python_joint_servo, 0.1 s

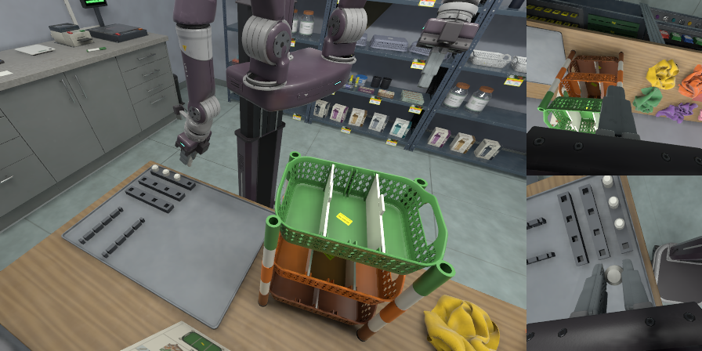R joints 88 5 78 97 -106 26 1, -27 -434 194, -42 -14 -90, -28 96 -2, 23. L joints -19 4 19 102 24 44 -65, 415 -2 480, 13 -34 -93, 93 37 0, 0. Torso joints 919. Base. Camera 567 -671 680, -52 51 -68, 67 74 5
right.servo_j([1.540, 0.093, 1.356, 1.685, -1.847, 0.456, 0.020])
right.gripper.move(0.023)
left.servo_j([-0.338, 0.062, 0.337, 1.774, 0.410, 0.766, -1.126])
left.gripper.move(0.000)
torso.move(0.919)
base.move(0.000, 0.000, 0.000)

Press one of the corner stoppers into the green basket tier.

right.servo_j([1.340, 0.028, 1.169, 1.898, -1.682, 0.446, -0.088])
right.gripper.move(0.001)
left.servo_j([-0.337, 0.061, 0.337, 1.774, 0.412, 0.767, -1.129])
